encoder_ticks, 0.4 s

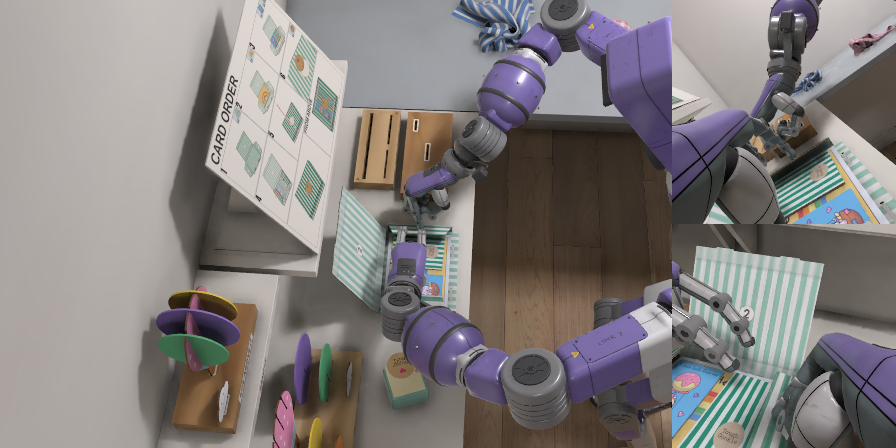R joints 113 53 -104 113 36 -38 97, 552 -96 40, 6 47 -88, 100 -2 5, 0, tips 21 44 81, 17 47 124, 6 44 74, -10 40 66. L joints 118 35 -109 77 -17 44 88, 553 16 63, 0 -41 -91, 0 91 -41, 84, tips 15 21 118, 21 -114 119, 5 -41 64, -13 -116 116. Torso joints 365. Base. Camera 475 878 1596, 14 -52 -84, -99 -11 -9
3329,2655,866,3331,2459,1619,3149,0,21,44,81,17,47,124,6,44,74,-10,40,66,3388,2447,803,2923,1851,2545,3052,84,15,21,118,21,-114,119,5,-41,64,-13,-116,116,365,0,0,2048

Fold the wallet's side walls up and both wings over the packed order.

3345,2620,847,3302,2517,1628,3121,0,21,44,81,17,48,125,6,44,74,-10,40,66,3396,2415,782,2923,1835,2510,3080,83,15,21,118,21,-114,119,5,-40,64,-13,-116,116,365,0,0,2048
